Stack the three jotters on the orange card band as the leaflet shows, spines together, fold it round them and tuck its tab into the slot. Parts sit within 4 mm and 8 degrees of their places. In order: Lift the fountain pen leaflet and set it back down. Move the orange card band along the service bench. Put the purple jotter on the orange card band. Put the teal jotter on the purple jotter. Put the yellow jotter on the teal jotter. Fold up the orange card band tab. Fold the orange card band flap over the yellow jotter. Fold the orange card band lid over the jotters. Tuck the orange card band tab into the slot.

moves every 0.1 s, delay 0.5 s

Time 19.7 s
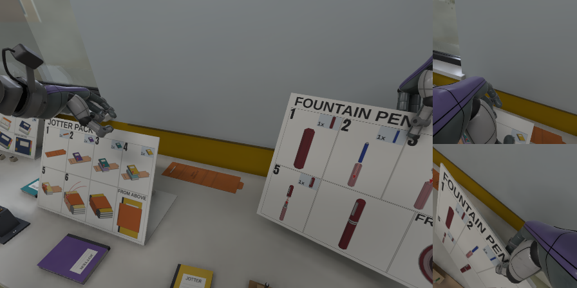C533 R585540325484587453517550585000t518541624i521554625m502549625r488544620e602516260 L447548352559578522528506404033t515487609i515420610m506456574r490459566e387564271 E519533

L524500511500503503500
L536498516501504505500
L549501521500506507500
L556499524500507507500
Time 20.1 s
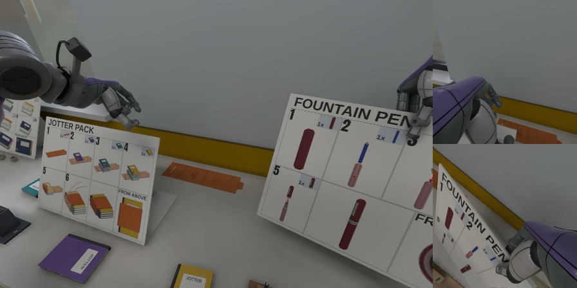C533 R586540325484587453517550585000t518541624i521554625m502549625r488544619e603516260 L457548357555581519523507403033t515487609i515420610m506456574r490459566e384541276 E519533

L556499524500506508500
L554499523500506508500
L553501523500506507500
L554505523500507507500
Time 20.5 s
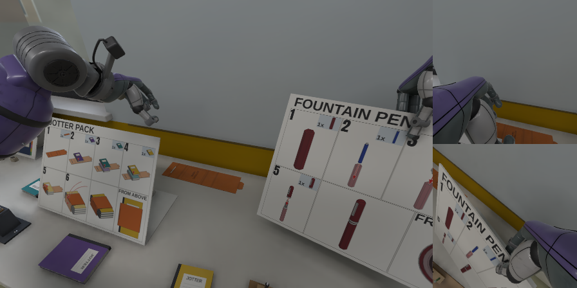C533 R586540325484587453517550585000t518541624i521554625m502549625r488544619e603516260 L469548363552584516518508402033t515487609i515420610m506456574r490459566e395551290 E519533

L553511523500507508500
L549519522500507509500
Rt491531482i499479489r501498499 L545528520500508510500
L537539517501508510500
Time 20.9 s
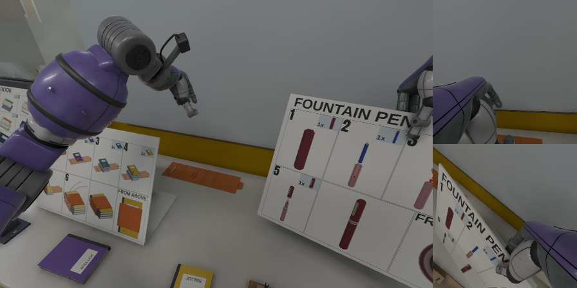C533 R586540325484587453517550585000t518541624i521554625m502549625r488544619e602516260 L488548371544589511509508401033t515487609i515420610m506456574r490459566e418553308 E519533

L528547513501508509500
L518555509500507508500e514514499
L511558506500507508500
L505560503500507508500
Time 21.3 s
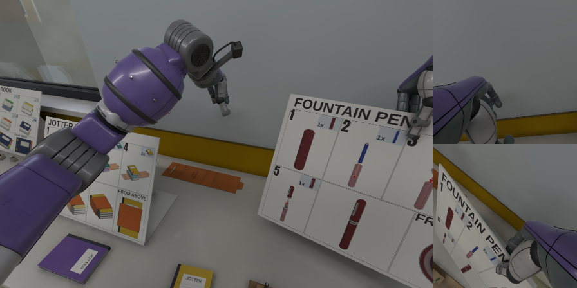C533 R586540325484587453517550585000t518541624i521554625m502549625r488544619e602516260 L512553381533594506496507400033t515487609i515420610m506456574r490459566e439550317 E519533

L502559501500507507500
L500560500499506507500
L500558500500506507500
L501557500500506507500
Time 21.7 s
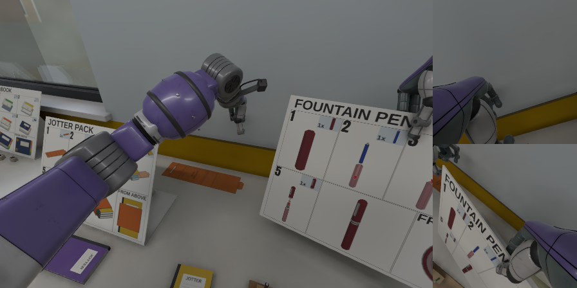C533 R585540325484587453517550585000t518541623i519554625m502549625r489544619e602516260 L522572385520598503484506401033t515487609i515420610m506456574r490459566e451552318 E519533

L501552500500505506500
L500539500500504505500e508508496
L500527500500503503500
L500513500
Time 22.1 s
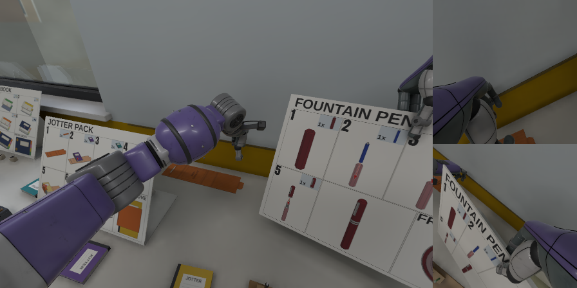C533 R585540325484587453517550585000t518541623i519554625m502549625r489544619e603516260 L523596386509600500474503403033t515487609i515420610m506456574r490459566e454560315 E519533

hold
L500500500
hold
L500504500
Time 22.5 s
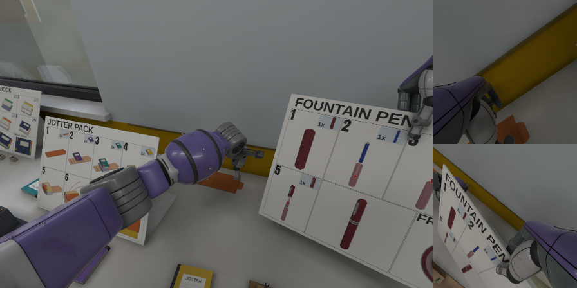C533 R585540325484587453517550585000t518541623i519554625m502549625r489544619e602516260 L523615386500600500467500406033t515487609i515420610m506456574r490459566e457567313 E519533

L500514500
L500524500500500501500
L501529499
L501527500
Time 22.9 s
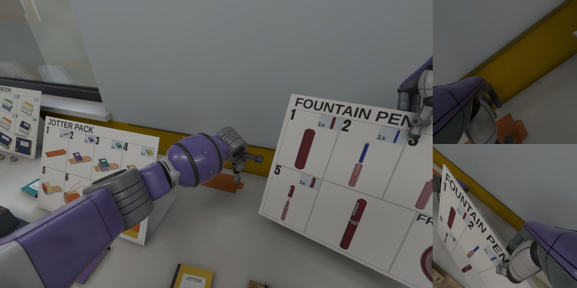C533 R585540325484587453517550585000t518541623i519554625m502549625r489544619e603516260 L523618386500600500466500406033t515487609i515420610m506456574r490459566e458567313 E519533

L500520500
L500513499
L500506500
Ri500478488
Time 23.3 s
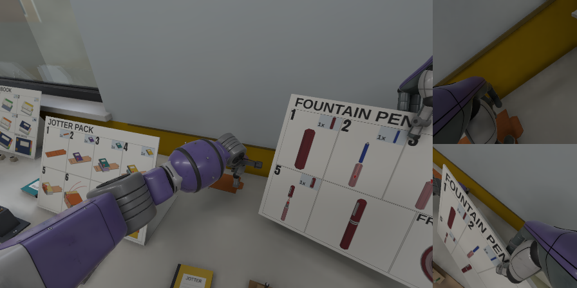C533 R585540325484587453517550585000t518541623i519554625m502549625r489544619e603516260 L523624386500600500466499406033t515487609i515420610m506456574r490459566e460569312 E519533

hold
hold
L499504500t501495498i501504498
Lt501491498i501507498
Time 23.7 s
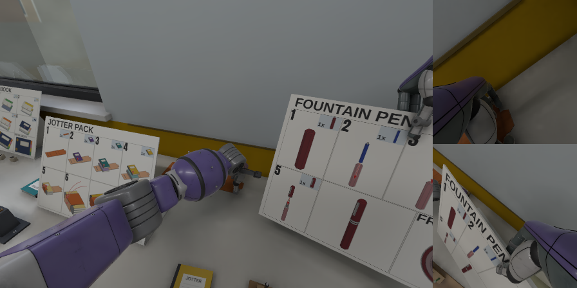C533 R585540325484587453517550585000t518541623i519554625m502549625r489544619e603516260 L523631386500600500466500406033t515487609i515420610m506456574r490459566e463572310 E519533

Lt502488498i502512498
Lt501490499i501511500
L500502499t501491499i501511500
L500502499t500501499i500503499
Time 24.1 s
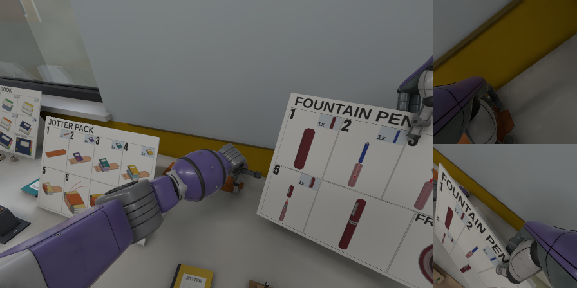C533 R585540325484587453517550585000t518541624i520554624m502549625r489544619e603516260 L523631386500600500466500406033t515487609i515420610m506456574r490459566e463572310 E519533

Lt500495497i501508496m500500497r500500497
Lt500489495i502512494
Lt501487496i502512495m500500497r500500497
Lt501485495i503515494m500500497r500500497
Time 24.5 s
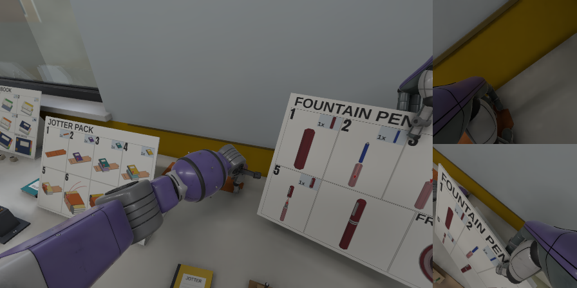C533 R585540325484587453517550585000t518541624i520554624m502549625r489544619e603516260 L523632386500600500466500406021t516478607i517429608m506456574r490459566e463572310 E519533

Lm500500497r500500497
Lm500500497r500500497
Lm500500497r500500497
hold
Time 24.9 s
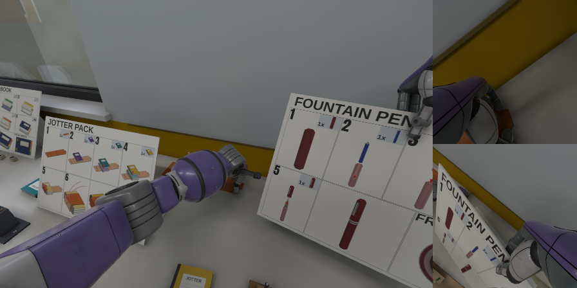C533 R585540325484587453517550585000t518541624i520554624m502549625r489544619e603516260 L523632386500600500466500406021t517479607i517429607m506456572r490459564e463572310 E519533

L500500500m501500497r500499497
L500493500
L500485500m500500497
L500475500500500498500m500499498r500499499
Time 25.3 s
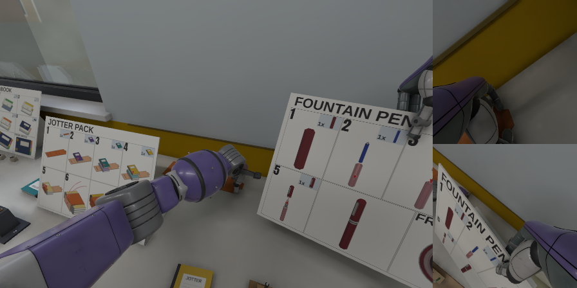C533 R585540325484587453517550585000t518541624i520554624m502549625r489544619e603516260 L523632386500600500467500406021t517479607i518429608m506456568r490459560e463572310 E519533

Ri499479489m503491495r500497498 L499469500498500495500
L498460500496500491500
Rm501493497 L497453501495500487500e479486507
Rm497496499r501498499 L498449501494500485500e478485507
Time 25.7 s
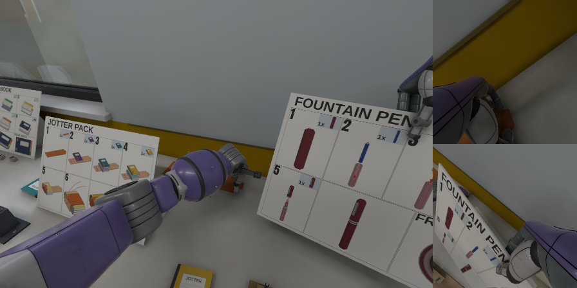C533 R585540325484587453517550585000t518541624i520554624m502549625r489544619e602516260 L523630386499600500466500406021t517479607i518430608m507456565r490458557e463572310 E519533

L498448501494500483500e482487506
Rm500493496 L497452500493500482500e484490504
Rm501491495 L497452502493500481500
L497458501493500482500
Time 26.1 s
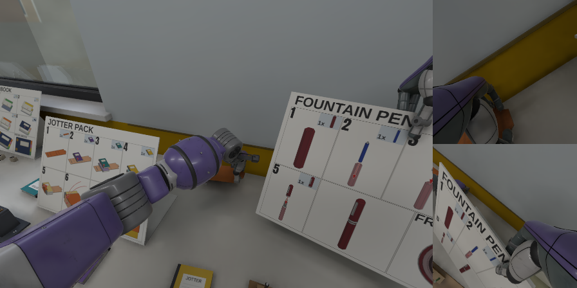C533 R585540325484587453517550585000t518541624i521553624m508550625r488543619e602516260 L523616386509600497467500406021t517479607i518430608m507455563r490458556e457569312 E519533

Rm500493496 L497460501493500482500
L497462501493500482500
L498465501493500482500
L498467501493500482500
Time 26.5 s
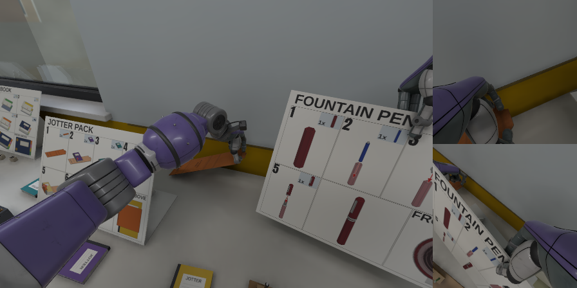C533 R585540325484587453517550585000t517541624i520554624m505550626r488545619e602516260 L523595386532594489467500406021t517479607i518430608m507455563r490458556e449564314 E519533

L498468501493500482500
L498464501494500482500
L498457499494500483500
L496452493495500487500
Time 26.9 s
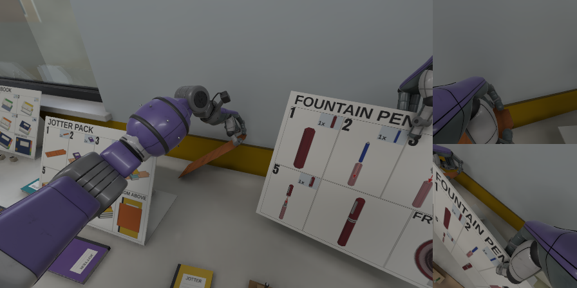C533 R585540325484587453517550585000t517541624i520554624m505550626r488544619e602516260 L523579386555581480467499406021t517479607i518430608m507455563r490458556e446561315 E519533

L493451485496501490500
L488461471498503493500
L483472458499504496500e467506491
L480481451499504499500
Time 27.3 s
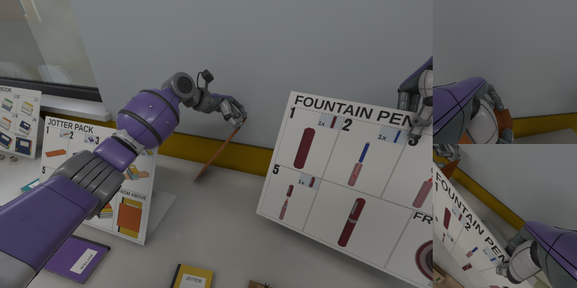C533 R585540325484587453517550585000t517541624i520554624m505550626r488544619e602516260 L523563386573563473466499406021t517479607i518430608m507455563r490458556e445560315 E519533

L479485448499505500500
L479488447499505500500
L479488447500505500500
L479488447500505500500
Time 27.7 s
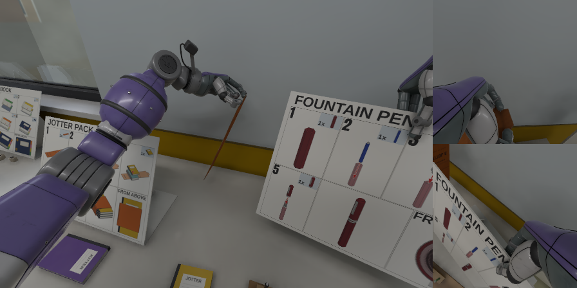C533 R585540325484587453517550585000t517541624i520554624m505550626r488544619e602516260 L520545377580552469464499407021t517479607i518430608m507455563r490458556e440558315 E519533

L479487447499506500500
L479487447499506500500
L480488448500505500500
L480488448500505500500t502485494m500500499r500499499
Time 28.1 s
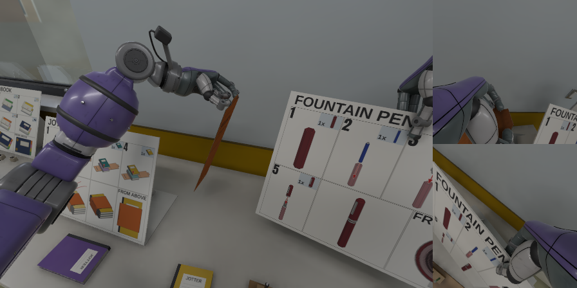C533 R585540325484587453517550585000t517541624i520554624m505550626r488544619e602516260 L511539356578551464459499409021t517479607i518430608m507455563r490458556e425562309 E519533

L478488448499505500500
L473490450499504500500
L468494454
L461501465500500500500e476512463
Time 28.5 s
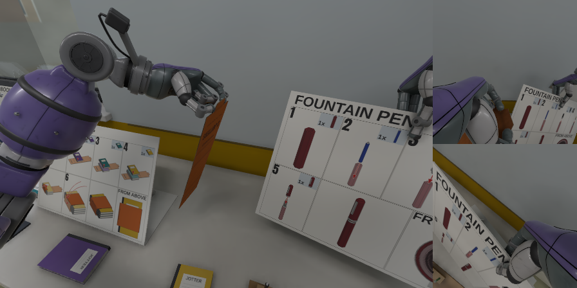C533 R585540325484587453517550585000t517541624i520554624m505550626r488544619e603516260 L502534335576551460454499411021t517479607i518430608m507455563r490458556e412562302 E519533

L456508477500497500500e491530467
L452515489499494501500e502541470
L449519498499492501500
Ri499480489r501496498 L456518503500492501500
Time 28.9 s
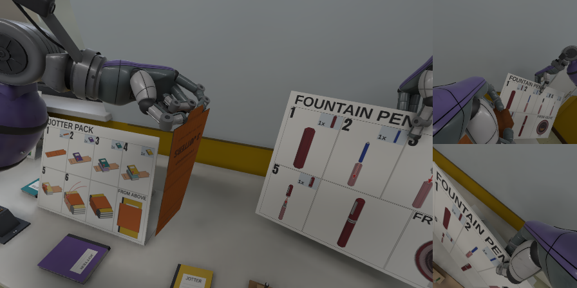C533 R585540325484587453517550585000t517541624i520554624m505550626r488544619e602516260 L492529314574551456450499414021t518479607i518430608m507455562r490457555e399560292 E519533

L468514503500494501500
L482508502
L493504502
hold
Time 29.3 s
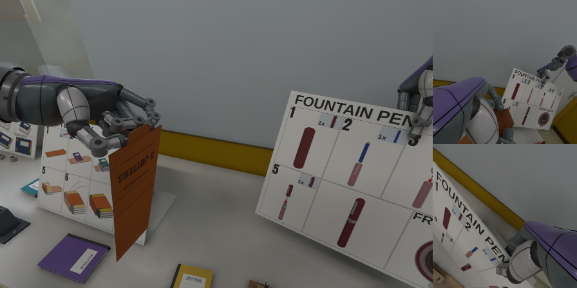C533 R585540325484587453517550585000t517541624i520554624m505550626r488544619e602516260 L474533306577551461456499410021t518479607i518429608m507455562r490457555e394570278 E519533

hold
R489502505499499500500
R477506510498498500500
R465510515497496501500
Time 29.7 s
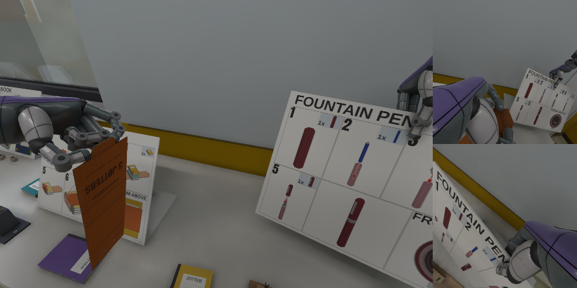C533 R586540325484587453517550585000t517541624i521554624m505550626r489544619e603516260 L463538307580551467463499407021t519479607i518429608m507455562r490457555e397580270 E519533

R460511517497495501500
R457511519497495501500
R456512519498495501500
R457512519498495501500e469499521
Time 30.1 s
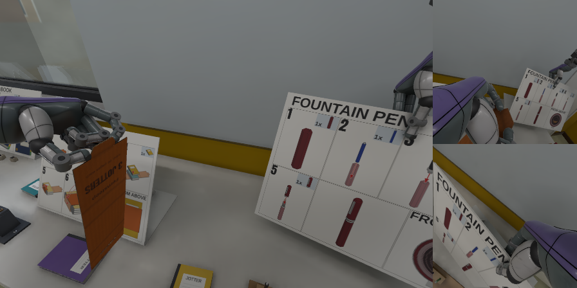C533 R583541326484586452516550585000t517541624i521554624m505550625r489544619e602516261 L463538307579551467462498407021t519479607i518429608m507455562r490457555e397580271 E519533

R456512519497495501500
R457511518497495501500
R459514516497496501500
R467520512498497501500 Lt499485495
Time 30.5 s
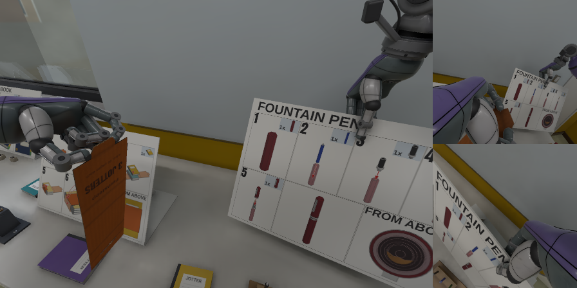C533 R567545333487584447511554583000t517541624i521554624m505550625r489544619e593517270 L463538307579551467462498407021t519479607i518429608m507455562r490457555e397580270 E519533

R476527507499497501500i499481490r501496497
R486531502
R494530498
R498528496r500497498
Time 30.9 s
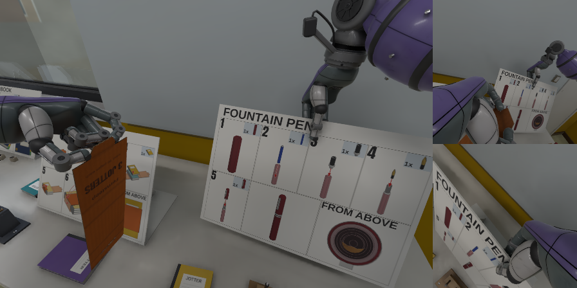C533 R549550340489582443504558582000t517541624i521554624m505550626r489544619e578517279 L463538307579551467462498407021t519479607i518429608m507455562r490457555e397579270 E519533

R499526496
R499518498
R500513499
R501507500
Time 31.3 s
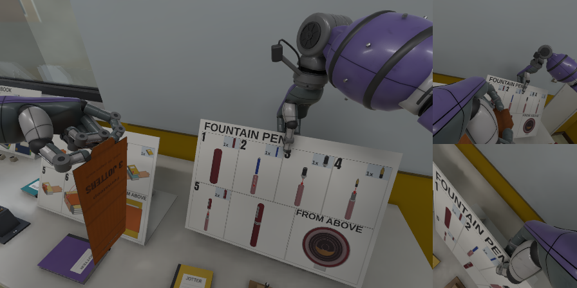C533 R540561343491581441500559581000t517541624i520554624m505550626r489544619e571523283 L463538307579551467462498407021t517479607i518429608m507455562r490457555e397579270 E519533

hold
hold
R500500500
R500501500t497523489i499485493m500494497
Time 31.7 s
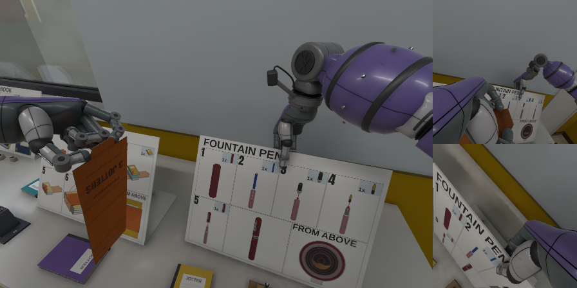C533 R540571342491581442500559581000t517541624i520554624m505550625r488545619e574529282 L463538307579551467462498407021t517479607i518429608m507455562r490457555e397580270 E519533

Rt497508497i500495498m500498499r500499499
Rt500499500i501501500m500501500r500501500
Rt500499500i501502500m500502500r500502500
Rt499499500i500502500m500502500r500502500
Rt499499500i500502500m500503500r500503500
Rt499495500i501506501m500507500r499508501
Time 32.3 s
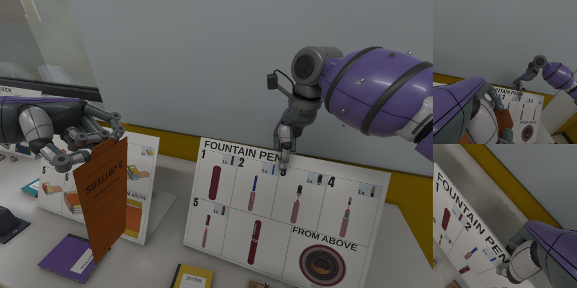C533 R540572342490581442501559581000t517541624i520554624m505550625r488545619e575530282 L463538307579551467462498407021t517479607i518429608m507455562r490457555e397580270 E519533

Rt498487500i501512501m500513500r500514502
Rt498486500i501514501m500515500r500519502
Rt498490500i500509500r500514502
Ri500503500r500510501
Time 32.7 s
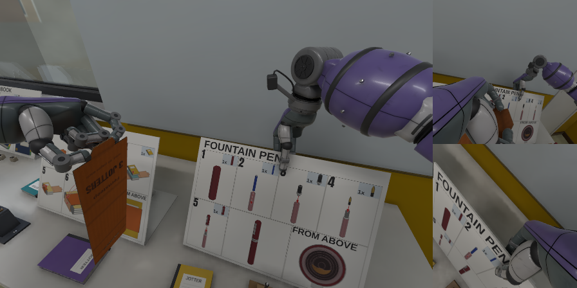C533 R540572342490581442500559581001t518538624i520556624m505552625r488547619e575530283 L463538307579551467462498407021t517479607i518429608m507455562r490457555e397580270 E519533

hold
hold
Rr500501500
hold
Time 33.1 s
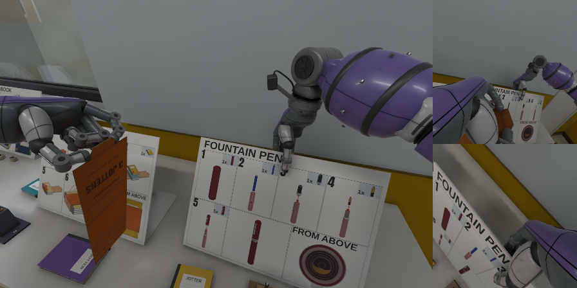C533 R540572342490581442501559581027t516526624i521569625m505566625r488563621e575530282 L463538307579551467462498407021t517479607i518429608m507455562r490457555e397580270 E519533

hold
R501490503504500498500t500495500i500506500m499506500r500506500e502490499
R502480506508500497500t500493500i500508500m499508500r500508500
R503472508510500496500t500493500
R504473508511501497500t500498500i500501500m500501500r500501500
R509474506512503499500t500495500i500504500m500505500r500504500
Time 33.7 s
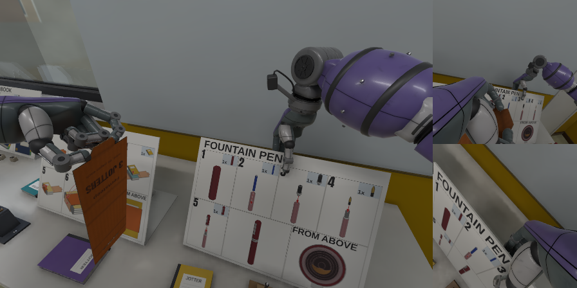C533 R540572342490581442501559581031t515523624i521570625m505569625r488570621e575530282 L463538307579551467462498407021t517479607i518429608m507455562r490457555e397580270 E519533

R516479503512507501500t500490500i500509500m500510500r500510500
R522486499512510503500t500485500i500515500m500515500r500515500
R525491496511513506500t500482500i500517500m500517500r500518500
R527495494510514507500t501483500i500516500m500518500r500514500
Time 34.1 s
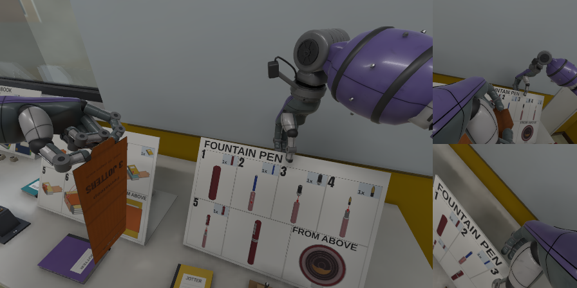C533 R541564345494587451503550587045t515517624i521577625m504577625r488578621e576526282 L463538307579551467462498407021t517479607i518429608m507455562r490457555e397580270 E519533

R528495494510514507500t501485499i500511500m500515500r500512500e534505475
R526495493510513507500i500506499r500507500e531504474
R526495493510513507500t500496499i500504499r500507500
R526495493510514508500r500504500
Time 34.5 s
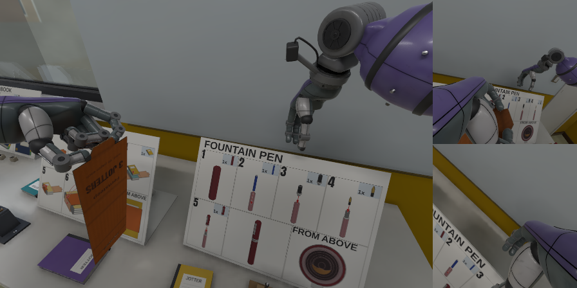C533 R548557346488594467512534593068t515506624i521589625m504588626r488589622e585523277 L463538307579551467462498407021t517479607i518429608m507455562r490457555e397580270 E519533

R527497494510514508500
R527496494511514507500
R527496493510514507500
R527496493510514507500
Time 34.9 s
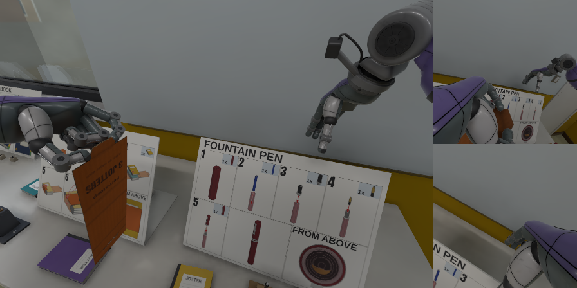C533 R558555344474595485528522594096t516489623i521602625m504606626r488604622e599525266 L463538307579551467462498407021t517479607i518429608m507455562r490457555e397580270 E519533

R526496493510514507500
R525496493510513507500
R526496493511514507500e514505471
R526497494511514507500
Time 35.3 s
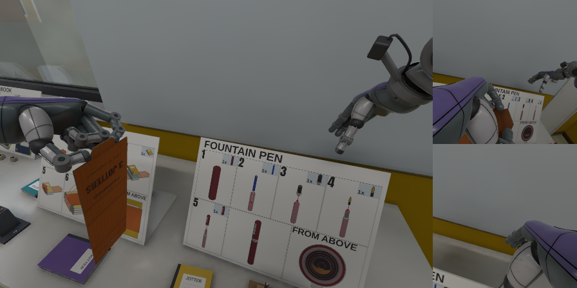C533 R568553342463593506544512589096t515488623i521605624m504606626r487607622e609529255 L463538307579551467462498407021t517479607i518429608m507455562r490457555e397580270 E519533

R526496494511514507500
R525496494510513507500
R524497493510513507500
R524497493510514507500
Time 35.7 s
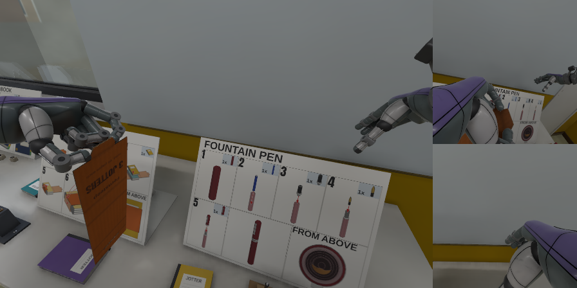C533 R578551340458587524558506581096t515488623i521605624m504606626r487607622e616533244 L463538307579551467462498407021t517479607i518429608m507455562r490457555e397580270 E519533

R524497494511514507500
R524497494510513507500
R523497495509512506500
R518497496508510505500
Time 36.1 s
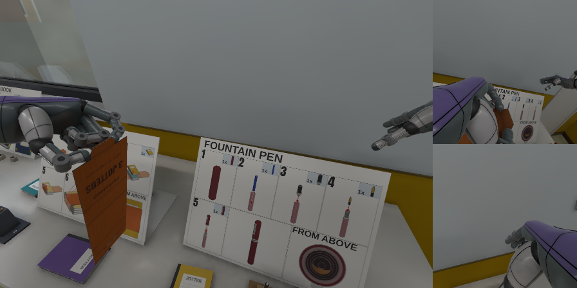C533 R589549338457576548574500567096t515488623i521605624m504606626r488607622e620535233 L463538307579551467462498407021t517479607i518429608m507455562r490457555e397580270 E519533

R512499497506507504500
R507499498503504502500
hold
hold
